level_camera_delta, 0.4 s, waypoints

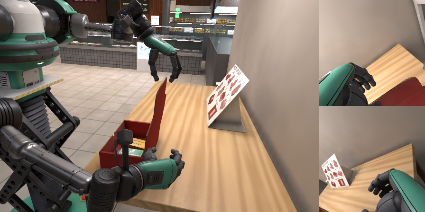R 24 331 450, 5 24 97, 99 13 -8, 39, tips 15 19 124, 21 74 126, 4 74 125, -13 74 122, -27 77 109. L 22 162 623, 5 100 -1, -98 5 19, 34, tips 15 -23 124, 21 -71 125, 4 -72 125, -12 -70 122, -28 -73 109. Base. Camera 487, 2 39 92, 100 -4 0

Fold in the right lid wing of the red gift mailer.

R503499520499501500501t500501500l500499500 L495566501499498500486t500492499i500506500m500505500r500505500l500506500 B500500500
